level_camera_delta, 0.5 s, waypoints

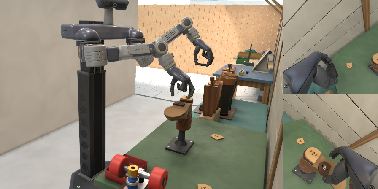R 201 315 1105, 1 100 -1, 92 -2 -39, 63, tips 15 7 124, 24 86 126, 7 86 125, -10 40 66, -21 39 59. L 344 194 1331, 1 100 -1, -88 1 47, 45, tips 16 -17 124, 23 -76 125, 6 -76 125, -10 -43 56, -22 -42 51. Base. Camera 599, 1 28 96, 100 -4 0

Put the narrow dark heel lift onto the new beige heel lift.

R498500497500510501501t500501500i500500500m500500500r500500500l500500500 L500500500500500500485t504458485i498523495m500520494r500500500l500500500 B500500500
